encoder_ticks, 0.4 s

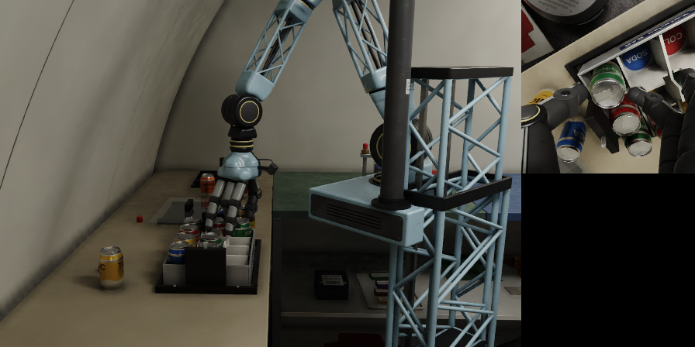R joints -17 18 43 137 -23 31 -28, 293 359 950, -1 2 -100, -30 95 2, 52, tips 0 -39 176, 30 96 176, 0 36 178, -30 98 175. Torso joints 495. Base. Camera -753 1198 1362, 74 -64 -22, -65 -76 0
1851,2258,2540,3606,1786,2396,1726,52,0,-39,176,30,96,176,0,36,178,-30,98,175,495,0,0,2048

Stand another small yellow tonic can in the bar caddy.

1987,2225,2643,3598,1826,2448,1522,56,0,-41,176,30,123,159,0,39,178,-30,122,159,495,0,0,2048
